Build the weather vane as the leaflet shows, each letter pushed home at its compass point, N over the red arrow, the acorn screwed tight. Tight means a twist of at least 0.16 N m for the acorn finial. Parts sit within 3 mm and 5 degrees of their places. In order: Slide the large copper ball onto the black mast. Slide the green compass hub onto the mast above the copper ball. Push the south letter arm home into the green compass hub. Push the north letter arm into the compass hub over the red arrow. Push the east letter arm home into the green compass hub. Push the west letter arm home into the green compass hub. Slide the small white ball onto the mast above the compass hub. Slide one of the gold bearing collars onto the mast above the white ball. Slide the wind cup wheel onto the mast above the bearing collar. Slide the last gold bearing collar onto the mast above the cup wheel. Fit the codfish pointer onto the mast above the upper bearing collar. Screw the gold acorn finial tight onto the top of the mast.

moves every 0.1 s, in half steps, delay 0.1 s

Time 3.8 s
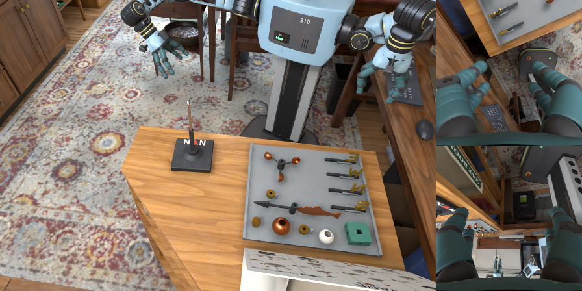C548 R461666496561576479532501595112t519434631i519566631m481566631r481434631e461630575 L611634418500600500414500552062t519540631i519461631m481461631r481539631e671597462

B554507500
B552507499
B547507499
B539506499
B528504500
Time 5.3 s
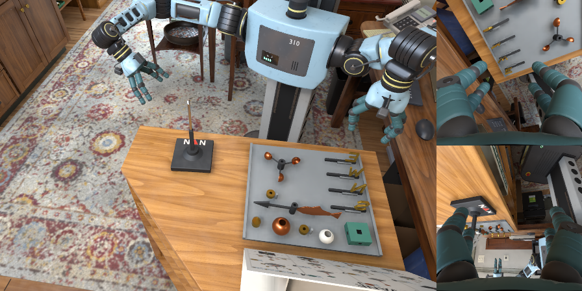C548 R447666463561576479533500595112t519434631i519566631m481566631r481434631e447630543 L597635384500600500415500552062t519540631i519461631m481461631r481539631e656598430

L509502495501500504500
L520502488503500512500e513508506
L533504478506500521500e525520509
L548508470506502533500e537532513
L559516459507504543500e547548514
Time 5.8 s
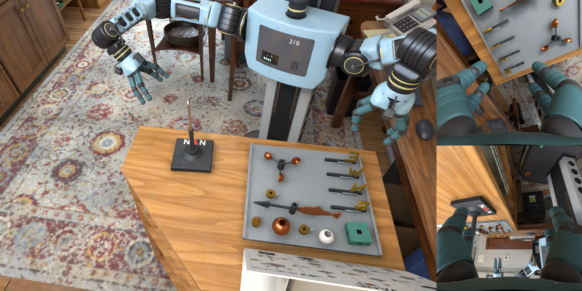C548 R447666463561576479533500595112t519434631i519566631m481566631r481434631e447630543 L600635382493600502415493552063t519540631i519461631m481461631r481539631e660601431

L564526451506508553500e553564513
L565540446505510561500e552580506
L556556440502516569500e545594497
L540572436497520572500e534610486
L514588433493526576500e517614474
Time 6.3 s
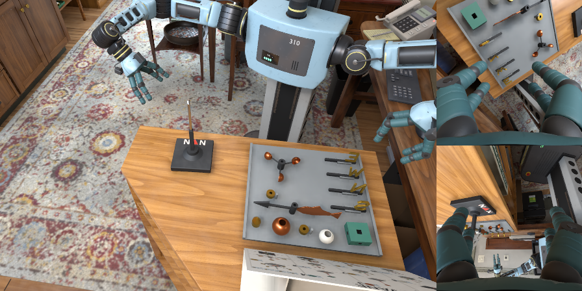C548 R447666463561576479533500595112t519434631i519566631m481566631r481434631e447630543 L611641371454588508429458557063t519540631i519461631m481461631r481539631e671619432

L482600433487530575500e501618458
L444606435481534570500e477616445
L405602440474538565500e456610432
L372592446467540556500e435588424
L347578453460540547500e417560417
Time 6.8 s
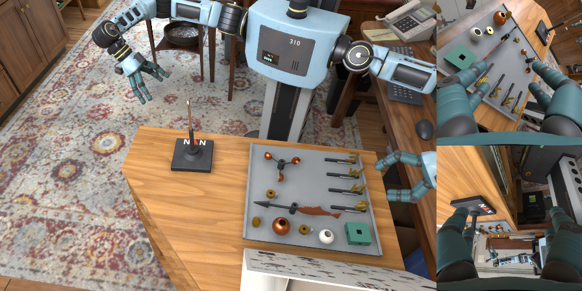C548 R447666463561577479533500594112t519434631i519566631m481566631r481434631e447630543 L603660358419556516472438574063t519540631i519461631m481461631r481539631e666642421

L333558461455540537500e405534418
L330540471450540526500e399510423
L339524478447538518500e398490431
L355510482444536511500e402470442
L377500483445530505500e411462453
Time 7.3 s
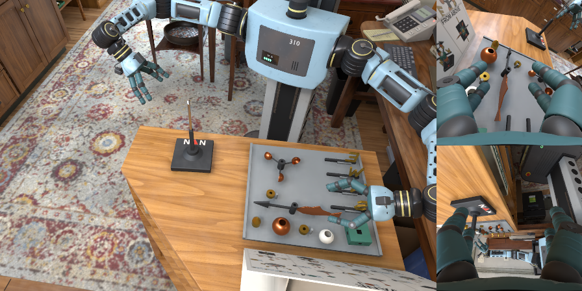C548 R447666463561577479533500594112t519434631i519566631m481566631r481434631e447630544 L573670351413542525507459591063t519540631i519461631m481461631r481539631e650646408

L399490484448526500500e422456464
Re499494494 L421486484452520498500e435454474
L441486487460516497500e446458481
L461486489470512496500
L479490493482506498500
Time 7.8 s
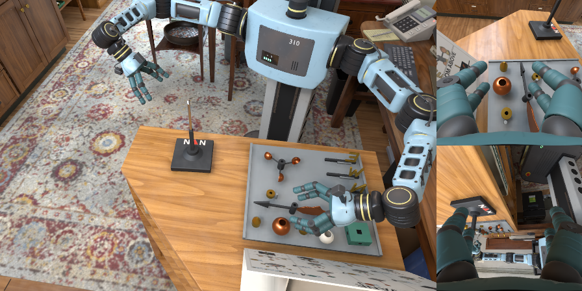C548 R447666463561576479533500595112t519434631i519566631m481566631r481434631e447630544 L552669347417550526525492596063t519540631i519461631m481461631r481539631e635638400

hold
hold
L500500502498500500500
hold
hold
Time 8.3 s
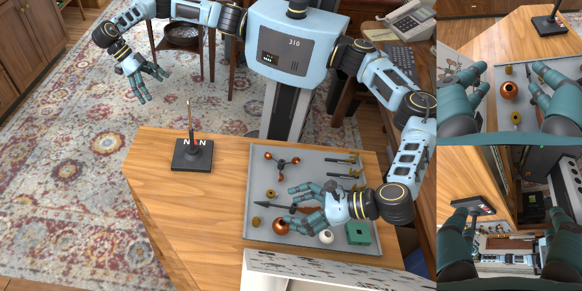C548 R447666463561576479533500595112t519434631i519566631m481566631r481434631e447630544 L549668346419553524528500596063t519540631i519461631m481461631r481539631e632636400

hold
hold
L500524504
L498548504
L495568505e492538499
L493574505e488546497
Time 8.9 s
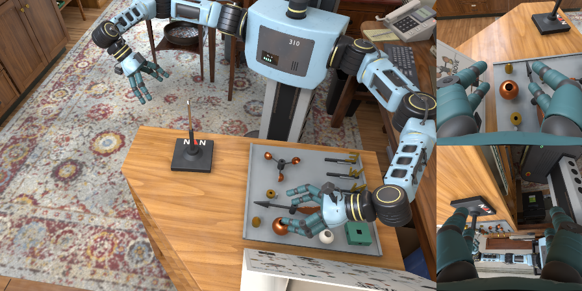C548 R447666463561576479533500594112t519434631i519566631m481566631r481434631e447630544 L548672346419553524528500596063t519540631i519461631m481461631r481539631e632637400

L493576505e490546501
L493574505e486546500
L495564505
L496552503
L498542504
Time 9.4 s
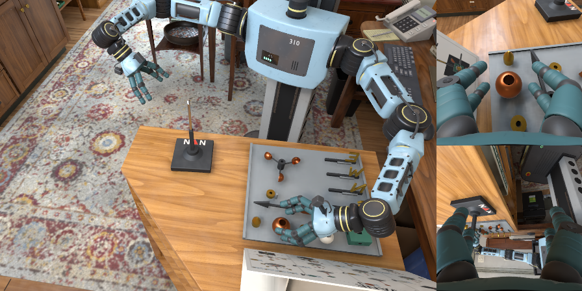C548 R447666463561576479533500594112t519434631i519566631m481566631r481434631e447630544 L547686347419553524528500596063t519540631i519461631m481461631r481539631e630647400

L498536504
L498526502
hold
L500506502
hold
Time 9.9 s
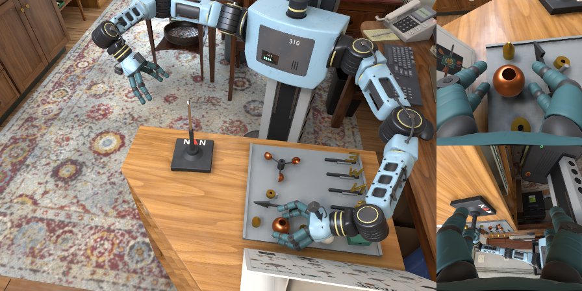C548 R447666463561576479533500594112t519434631i519566631m481566631r481434631e447630544 L546692347419553524528500596063t519540631i519461631m481461631r481539631e629650400

hold
hold
Lt500483500i500513500m500513500r500487500
Lt500483502i500512501m500512501r500488501
Lt500484501i500511500m500511500r500489500
Lt500484499i500511500m500511500r500489500
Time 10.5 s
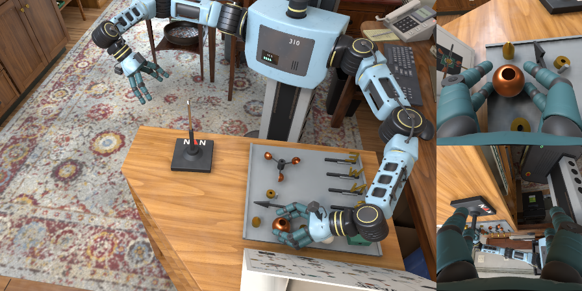C548 R447666463561576479533500595112t519434631i519566631m481566631r481434631e447630544 L546692347419553524528500596039t519525632i519470632m481470632r481530632e629650400

Lt500482497i500511499m500511499r500489499
Lt500482496i500511499m500511499r500489499
Lt500482496i500511499m500513499r500488499
Lt499481494r500488498
Lt498479491i500511498m500515498
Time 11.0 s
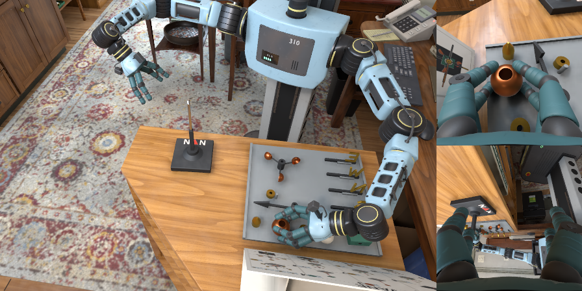C548 R447666463561576479533500595112t519434631i519566631m481566631r481434631e447630544 L546691347419553524528500596017t520511632i519477633m481470634r481523633e629650400

Lt497477487m500516497r500491498
Lt496477485r500493498
hold
hold
Lt500503502
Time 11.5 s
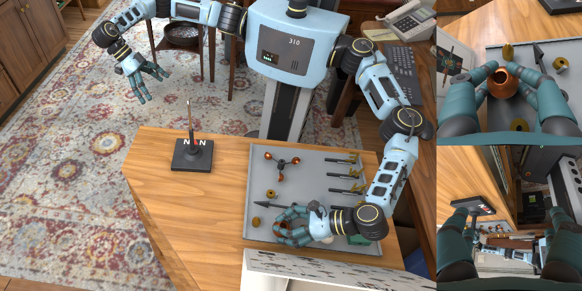C548 R447666464561576479533500595112t519434631i519566631m481566631r481434631e447629544 L546691348419553524528500596008t518502628i519477633m481464634r481519632e629650400

L502500498t501507504r500495499
L502492500t502509505i500509498r500493499
L502480502i500504499r500489497
L502472502t501500500i499500500m500515498r500485496
L502474502t499493496i499499500m500513498
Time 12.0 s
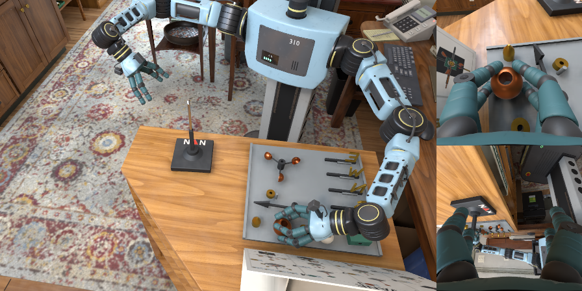C548 R447666463561576479533500595112t519434631i519566631m481566631r481434631e447630544 L546689347419553524528500596012t520511633i519484632m481469634r481524633e629649400

L502484502
Lt498495497i500501500
Lt498495497i500505499r500486496
Lt498494497i500507498
Lt498493497i500507498
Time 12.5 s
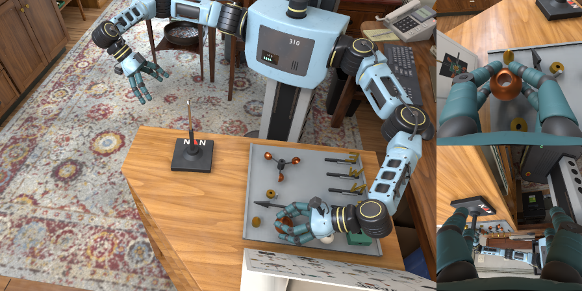C548 R447666463561576479533500595112t519434631i519566631m481566631r481434631e447630544 L546687347419553524528500596006t518506629i519483632m481468634r481522633e630648400

Lt498493498i500507499m500515498
hold
L502506500500500498500
L502514500499500494500
L500522502497500490500
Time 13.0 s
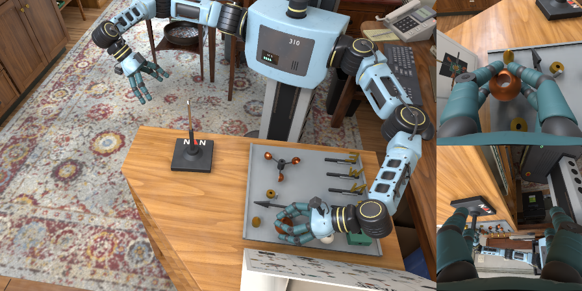C548 R447666463561576479533500595112t519434631i519566631m481566631r481434631e447630544 L546687347419554524528500596004t518505630i519485633m481467634r481522633e630648400

L500526502496500485500
L500522502496500487500
L500514502
hold
L502502502498500498500
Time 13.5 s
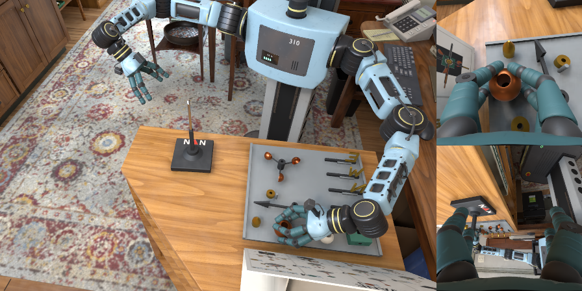C548 R447666463561576479533500595112t519434631i519566631m481566631r481434631e447630544 L546691347423560522528500596003t518504630i519485633m481467634r481521633e628648399

hold
hold
Lt500509501i500491500m500491500r500509500
Lt500515501i500487502m500484499r500514501
Lt500516501i500485502m500483499r500516501
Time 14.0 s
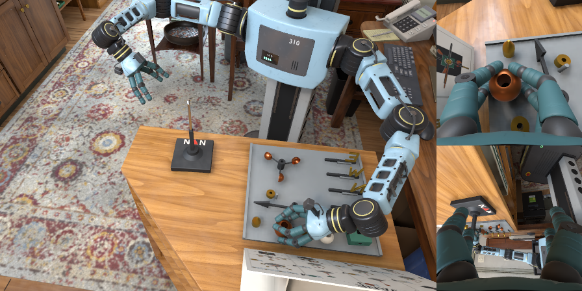C548 R447666463561576479533500595112t519434631i519566631m481566631r481434631e447630544 L546691347424561522528500596010t517508630i519482633m481464635r481525633e629648399

Lt500518501i500487501m500489498r500513500
Lt501519501i500491499m500500498r500509498
Lt501518500i500493498m500502499r500504498
Li500493498m500504499
Li500492498m500504499r500500499
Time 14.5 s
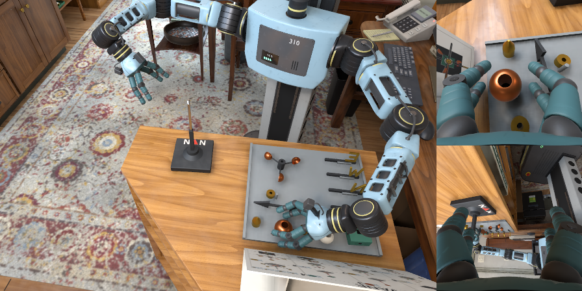C548 R447666463561576479533500595112t519434631i519566631m481566631r481434631e447630544 L546691347424561522528500596055t518537632i519465633m481454633r481540632e629648399

Li500493498
hold
Lm500500499
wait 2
L500498500501500504500
L500492496503500510500
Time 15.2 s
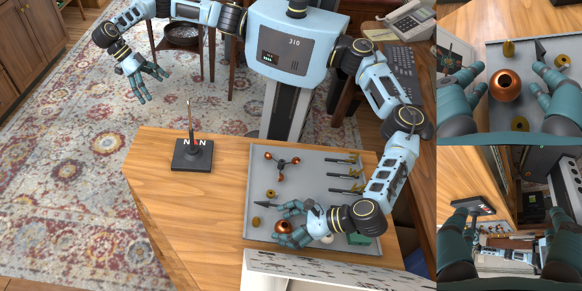C548 R447666463561576479533500595112t519434631i519566631m481566631r481434631e447630544 L546691347424561522528500596066t518540631i519458631m481457631r481540631e629648399

L499488494504500513500
L499488494504500513500
L500492496503500508500
hold
hold
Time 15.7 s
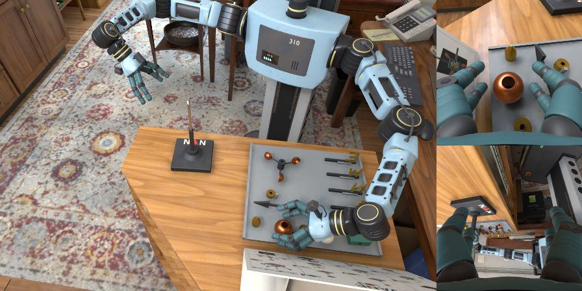C548 R447666463561576479533500595112t519434631i519566631m481566631r481434631e447630544 L546689346420555524528499596066t518540631i519458631m481457631r481540631e627649399

hold
hold
Lm500514500r500486500
Lm500510502r500488501
Lm500511501r500488500
Lm500511500r500489500
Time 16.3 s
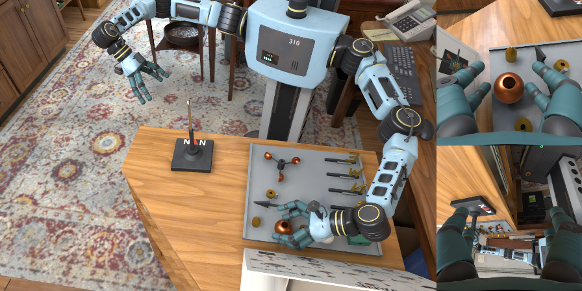C548 R447666463561576479533500595112t519434631i519566631m481566631r481434631e447630544 L546689346419554524528500596066t518540631i519458631m481465632r481532632e627649399

Lm500512500r500489499
Lm500513499r500488499
hold
Lr500488498
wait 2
L500476504
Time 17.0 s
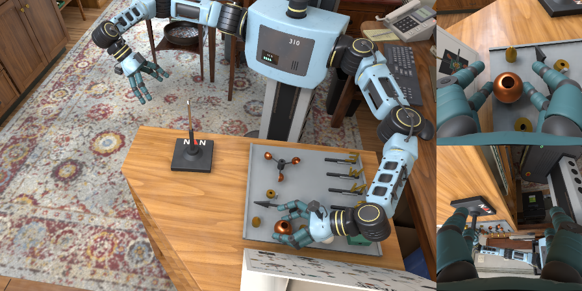C548 R447666463561576479533500595112t519434631i519566631m481566631r481434631e447630544 L546689346419554524528500596066t518540631i519458631m481469633r481528633e627649399

L495450509
L476426527500504502500
L458416549500506502500
L441416567500510502500
L432418576500510500500
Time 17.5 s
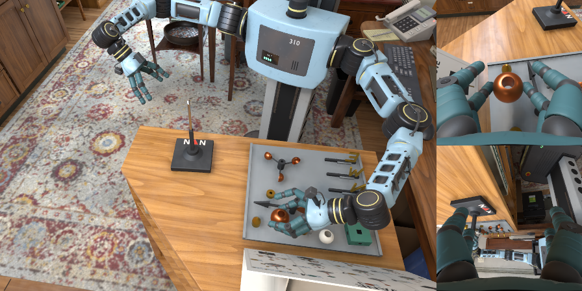C548 R447666463561576479533500595112t519434631i519566631m481566631r481434631e447630544 L541677351420554525530500595066t518540631i519458631m481469633r481528633e629646399

L430420580500512500500
L427420584500512500500e483466494
L427420584500512502500e477466493
L427420584500512502500e470464494
L427422584500512502500e461464493
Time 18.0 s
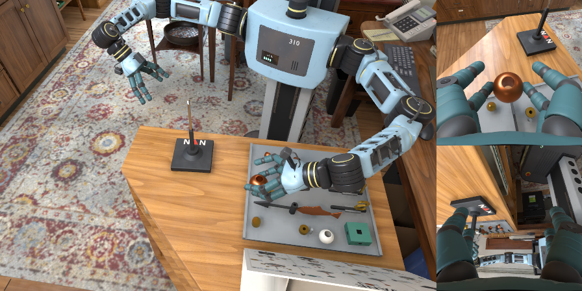C548 R447666463561576479533500595112t519434631i519566631m481566631r481434631e447630544 L526661367422554531537500593066t518540631i519458631m481469633r481528633e629640399

L428422582500512502500e456462495
L428422582502510502500e452462496
L427422584502510502500
L425424584502510502500
L425426586500512502500
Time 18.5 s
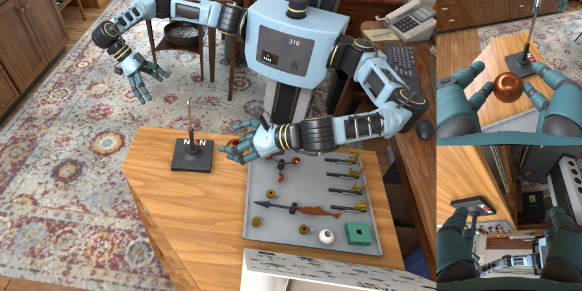C548 R447666463561576479533500595112t519434631i519566631m481566631r481434631e447630544 L509643385425554538545500589066t518540631i519458631m481469633r481528633e618631398

L423430587500512502500
L423434589500512502500e420456510
L420440591500512500500e419454518
L420444591500512502500
L425454588500512502500
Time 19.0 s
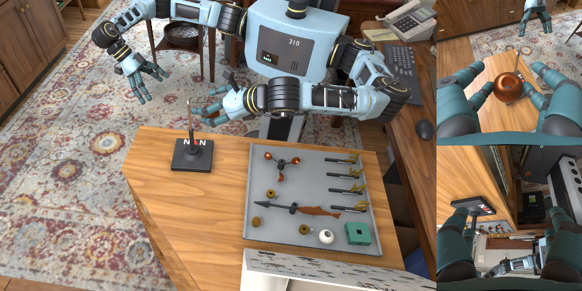C548 R447666463561576479533500595112t519434631i519566631m481566631r481434631e447630544 L494631401428554544552500586066t518540631i519458631m481469633r481528633e606625399

L434464577500510502500
L455480553
hold
hold
hold
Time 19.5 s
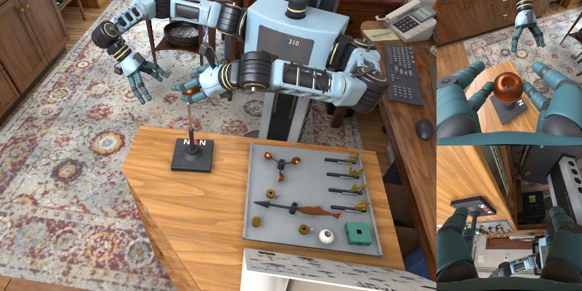C548 R446667463561576479533500595112t519434631i519566631m481566631r481434631e447630544 L483625413430553547556500583066t518540631i519458631m481469633r481528633e593621403

hold
hold
L495502507
L487506510498500498500
L486514512
L491520509
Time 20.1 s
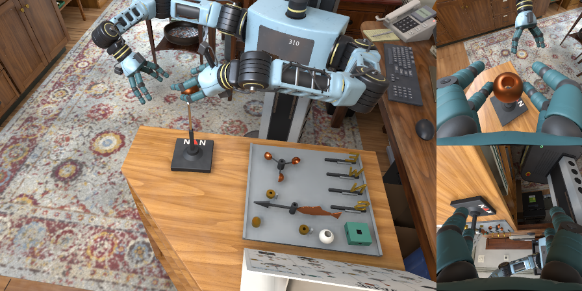C548 R447666463561576479533500594112t519434631i519566631m481566631r481434631e447630544 L482626414430554547556500583066t518540631i519458631m481469633r481528633e591620404

L497528506
L502536502
L504556500e507518493
L502574500e509526491
L502588500e509532491
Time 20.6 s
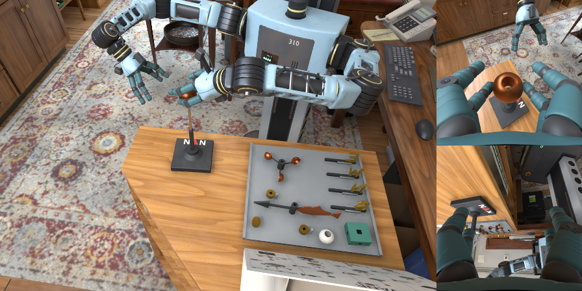C548 R447666463561576479533500595112t519434631i519566631m481566631r481434631e447630544 L480631415430554547556500583066t518540631i519458631m481469633r481528633e592623403

L504596500
L504596500
L504592502
L504576500
L504558502
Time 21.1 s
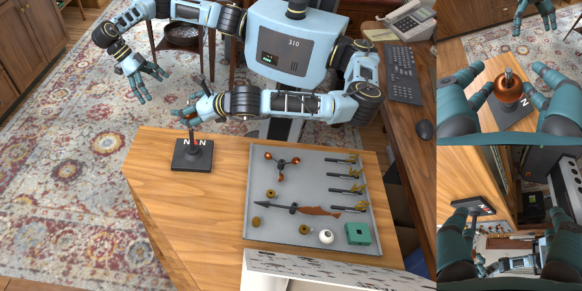C548 R446666463561576479533500594112t519434631i519566631m481566631r481434631e447630544 L480650415430554547556500583066t518540631i519458631m481469633r481528633e594631401

L504544500
L504540502
L504550500
L502564500e500520500
L502574500
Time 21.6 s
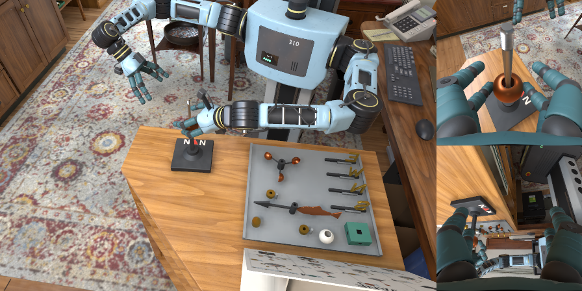C548 R446666463561576479533500595112t519434631i519566631m481566631r481434631e447630544 L480660415430554547556500583066t518540631i519458631m481469633r481528633e595637400

L502578500
L504578502
L504574502
L502560502
L502542500
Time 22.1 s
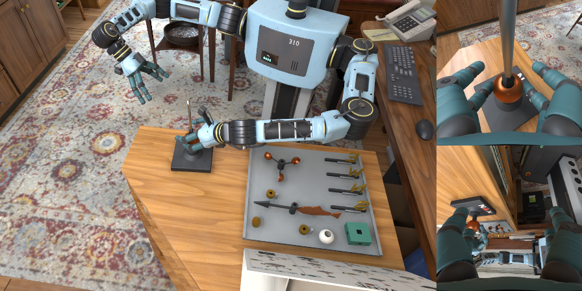C548 R446666463561576479533500594112t519434631i519566631m481566631r481434631e447630544 L480676415431554547556500583066t518540631i519458631m481469633r481528633e595644401

hold
hold
hold
Lm500509499r500491498
Lm500503500r500497500
Lt500501500i500499500m500499500r500501500
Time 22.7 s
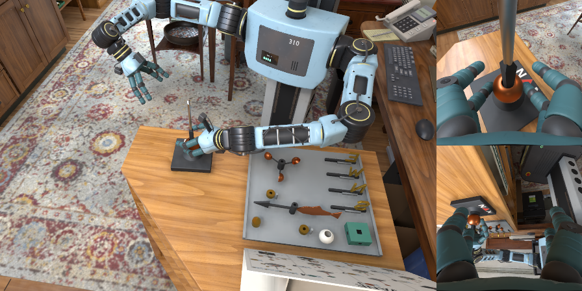C548 R447666463561576479533500594112t519434631i519566631m481566631r481434631e447630544 L480681415430554547556500583066t518540631i519457631m481468633r481529633e594647401

Lt500504500i500496500m500497500r500503500
Lt500504500m500496499r500505499
L502502502t500501500i500499500
Lt500497500i500504500m500491499r500509499
Lt500497500m500493499r500510499
L506498499i500504500m500496499r500508499
L519488490r500504499
